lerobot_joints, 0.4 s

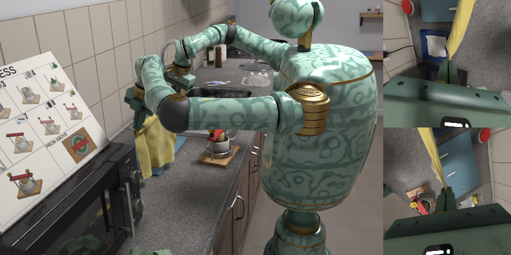R joints 114 33 -101 107 121 -104 33, 482 -146 277, 29 -10 -95, 90 -30 30, 2. L joints 96 22 -82 87 111 -104 -10, 550 64 260, 30 -9 -95, -90 29 -31, 2. Torso joints 430. Base. Camera 128 1126 726, 20 -90 -39, -98 -21 -4
{"right_j1.pos": 114.2, "right_j2.pos": 33.2, "right_j3.pos": -101.3, "right_j4.pos": 106.6, "right_j5.pos": 121.4, "right_j6.pos": -103.6, "right_j7.pos": 33.4, "right_grip.pos": 2, "left_j1.pos": 96.0, "left_j2.pos": 21.6, "left_j3.pos": -82.4, "left_j4.pos": 86.7, "left_j5.pos": 111.1, "left_j6.pos": -104.5, "left_j7.pos": -10.3, "left_grip.pos": 2, "t1.pos": 429.8, "forward.pos": 0.0, "left.pos": 0.0, "turn_left.pos": 0.0}

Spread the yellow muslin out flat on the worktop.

{"right_j1.pos": 114.5, "right_j2.pos": 34.8, "right_j3.pos": -101.4, "right_j4.pos": 108.0, "right_j5.pos": 121.3, "right_j6.pos": -103.7, "right_j7.pos": 33.2, "right_grip.pos": 0, "left_j1.pos": 96.0, "left_j2.pos": 21.6, "left_j3.pos": -82.4, "left_j4.pos": 86.7, "left_j5.pos": 111.0, "left_j6.pos": -104.5, "left_j7.pos": -10.3, "left_grip.pos": 0, "t1.pos": 429.8, "forward.pos": 0.0, "left.pos": -0.1, "turn_left.pos": 0.0}
